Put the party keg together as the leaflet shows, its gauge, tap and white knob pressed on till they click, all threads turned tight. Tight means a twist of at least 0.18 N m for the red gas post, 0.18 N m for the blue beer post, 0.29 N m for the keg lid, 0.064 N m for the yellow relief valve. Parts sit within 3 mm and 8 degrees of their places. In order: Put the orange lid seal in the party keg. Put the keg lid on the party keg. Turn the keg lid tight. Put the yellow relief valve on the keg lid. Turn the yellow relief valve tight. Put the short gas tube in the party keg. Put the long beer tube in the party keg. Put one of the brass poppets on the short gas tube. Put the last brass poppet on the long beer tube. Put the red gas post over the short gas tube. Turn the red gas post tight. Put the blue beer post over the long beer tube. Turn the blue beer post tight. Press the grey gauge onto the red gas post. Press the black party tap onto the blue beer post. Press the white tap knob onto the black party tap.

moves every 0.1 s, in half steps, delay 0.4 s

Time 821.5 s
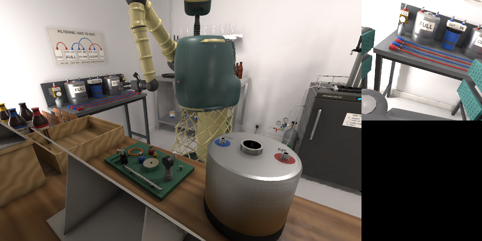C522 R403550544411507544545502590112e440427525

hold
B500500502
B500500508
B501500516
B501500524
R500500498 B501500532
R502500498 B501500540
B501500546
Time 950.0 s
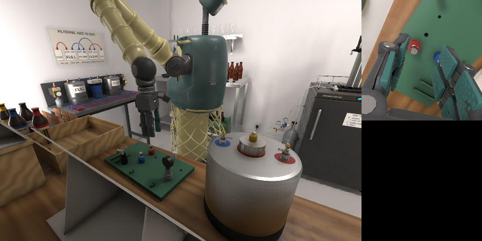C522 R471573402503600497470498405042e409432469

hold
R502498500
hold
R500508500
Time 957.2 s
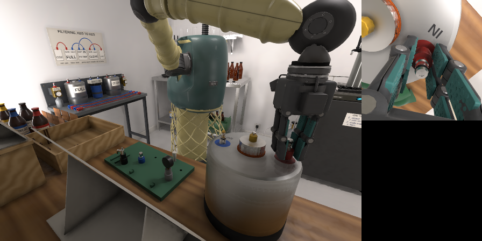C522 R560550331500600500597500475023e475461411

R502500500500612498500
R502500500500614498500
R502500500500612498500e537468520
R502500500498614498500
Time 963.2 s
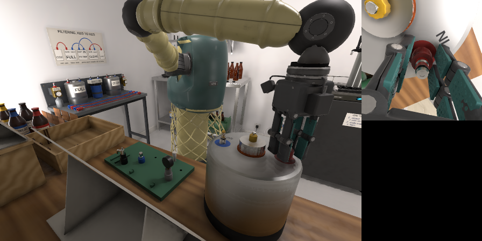C522 R560550331501600500598499520024e469472407

R500500500500590500500
R500502500500602500500e514472509
R500502500500602500500
R500502500502604500500
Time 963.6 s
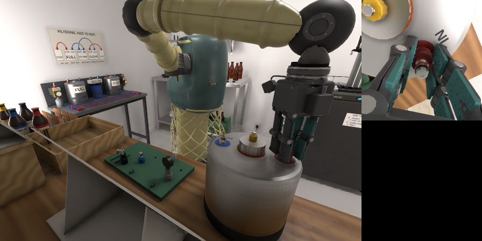C522 R560550331500600500600500509023e469472407

R500502500502604498500
R500502500500606498500
R500502500500608500500e521468513
R500502500500610500500
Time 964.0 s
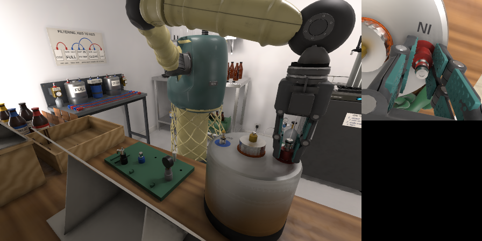C522 R560550331500600500579500439023e472467409

R500502500500608498500
R500502500500608498500e523468513
R500502500500610498500
R500502500500610500500
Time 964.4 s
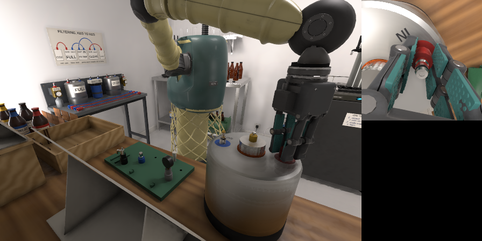C522 R560550331500600500510500401023e476461411

R500502500500614500500e533468518
R500500500500614498500
R500500500500614498500e539468518
R500500500502616498500
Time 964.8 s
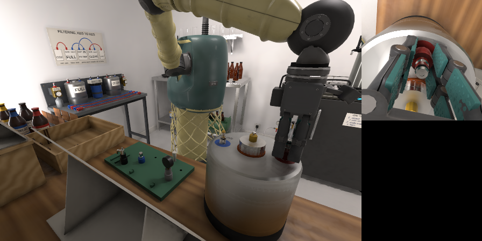C522 R560550331500600500435500424023e481455413

R500500500500614498500
R500500500500614498500e549470522
R500500500500616498500
R502500500500614498500
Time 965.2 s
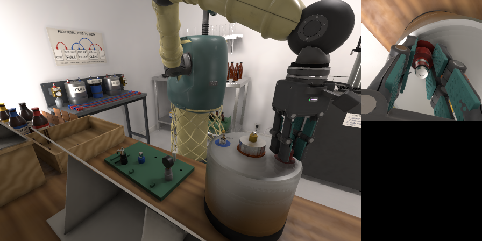C522 R560550331500600500400500500023e489448417

R502500500500614498500e555476522
R500500500500592500500
R502500500500548500500
R500500500
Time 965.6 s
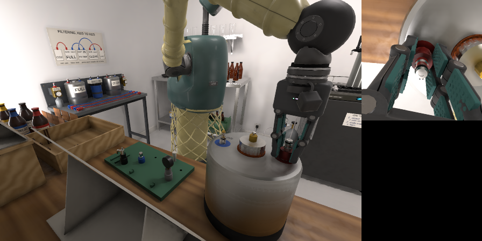C522 R559550331500600500435500576023e499442421

hold
hold
R502500500500500500510
R502500500500500500509
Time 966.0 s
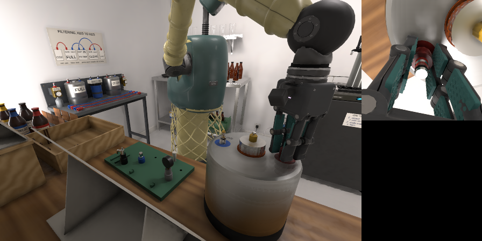C522 R559550331500600500483500599023e508438425

hold
hold
R500498502500478500500
R498498502498434500500
R498500500498398500500e451516482
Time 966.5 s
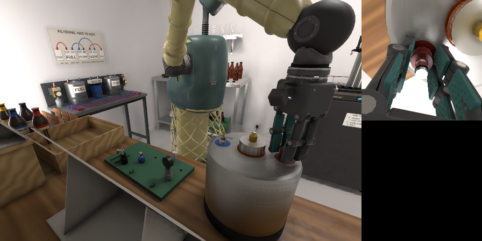C522 R559551331500600500483500599032e508439425

R498500500500386502500
R500500500500384502500
R502500500500386500500
R500500500500386500500e455528480
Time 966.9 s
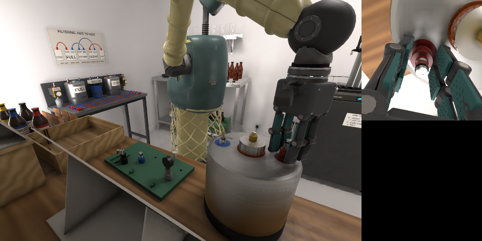C522 R560550331500600500462500593032e504439424

R498500500500386502500
R502500502500386500500
R500500502500386500500
R498500500500386500500e467530484
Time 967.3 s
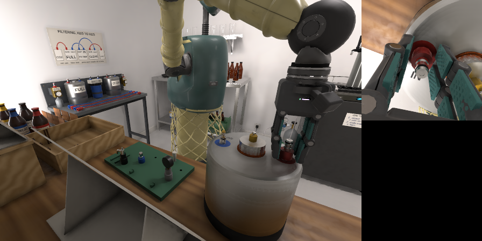C522 R560550331500600500402500521032e491447418

R500500500500390500500
R504500502500390500500
R502500502498390500500
R498500500498390500500
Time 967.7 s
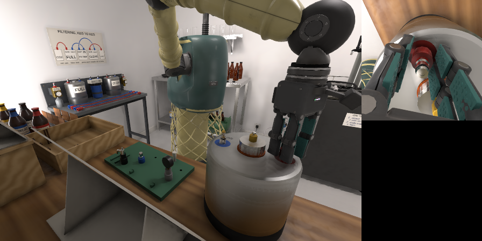C522 R559550331500600500414500448032e484452415

R500500500500392502500e482528489
R502500500500392502500
R502500500500392500500
R500500502500396500500e484524491
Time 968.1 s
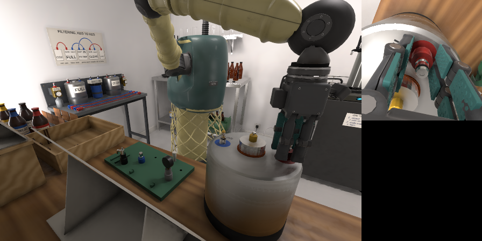C522 R560550331500600500480500402032e477459412

R500500502500396500500
R502500500500396502500
R502502500500396502500
R500500500500396500500
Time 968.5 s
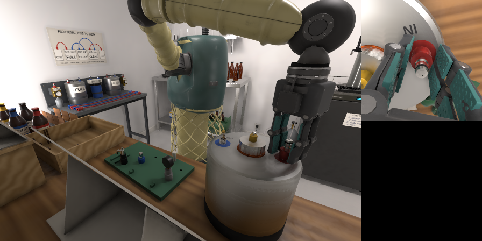C522 R560550331500600500558500418032e473465409

R500500502500418500500
R500498502498460500500
hold
hold
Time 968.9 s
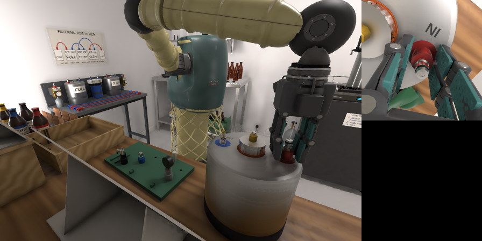C522 R560550331500600500598500483032e470470408

hold
R502502500502500500480
R502500500
hold
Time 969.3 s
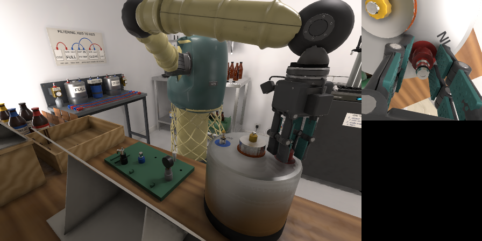C522 R560550331500600499598500520032e468473407

hold
R498498500498524500500
R500500500500566500500e508480506
R500500500500596500500
